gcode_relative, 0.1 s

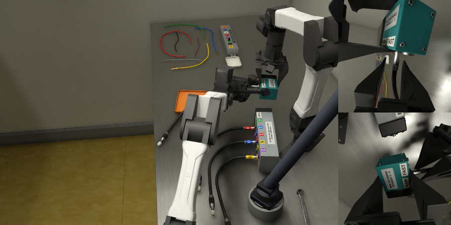R 255 -368 128, 3 5 -100, 80 60 5, 60. L 314 -347 105, 24 -91 -34, -17 31 -94, 36. Camera -371 681 969, 58 -52 -63, -70 -71 -6

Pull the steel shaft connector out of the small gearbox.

T1 G91 G1 X0.0 Y0.0 Z0.0 A0.0 B0.0 C0.0 S49.5
T2 G91 G1 X0.0 Y0.0 Z0.0 A0.0 B0.0 C0.0 S22.6
